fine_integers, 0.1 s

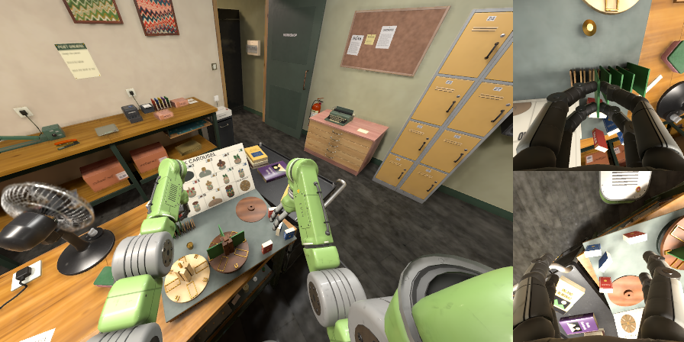R 469 -248 210, 0 0 -100, 0 100 0, 126, tips 18 -74 147, 18 74 147, -18 74 147, -18 -74 147. L 639 211 155, -4 20 -98, -30 93 20, 0, tips 19 6 146, 18 -8 146, -18 -8 146, -18 7 146. Base. Head -14 40. Camera 118 -20 797, 74 -18 -64, -24 -97 0
46928,-24751,21015,-2,-31397,-10,12610,1842,-7383,14668,1842,7365,14673,-1842,7365,14674,-1842,-7364,14673,63931,21116,15463,4797,-30753,-3208,0,1856,648,14643,1842,-806,14609,-1842,-782,14617,-1842,686,14615,0,0,0,-2385,6978

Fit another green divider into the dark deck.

46926,-24755,21016,-2,-31408,-5,12610,1842,-7381,14668,1842,7362,14674,-1842,7362,14675,-1842,-7362,14675,62806,20718,18771,5134,-31783,-3064,0,1856,-503,14105,1842,775,13804,-1842,831,13839,-1842,-806,13859,0,-1,0,-2385,6978
